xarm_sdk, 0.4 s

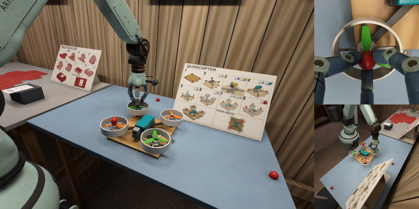R 455 -95 94, 0 -1 -100, -83 55 -1, 18, tips 0 -17 146, 16 9 146, -13 9 146. Base. Camera -109 -419 406, 83 33 -45, 40 -92 7
arm.set_servo_cartesian([454.7, -94.8, 93.9, -179.7, -0.1, -123.5])
arm.set_gripper_position(106)
arm.move_thumb(0.0, -17.0, 146.1)
arm.move_index(15.5, 8.5, 146.2)
arm.move_middle(-13.4, 8.7, 146.3)
base.move(0.0, 0.0, 0.0)

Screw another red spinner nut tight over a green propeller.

arm.set_servo_cartesian([454.4, -95.7, 91.9, -179.9, 0.3, -161.3])
arm.set_gripper_position(18)
arm.move_thumb(0.0, -2.2, 139.4)
arm.move_index(-2.8, -2.3, 135.3)
arm.move_middle(4.2, -2.1, 135.2)
base.move(-0.1, -0.2, 0.0)
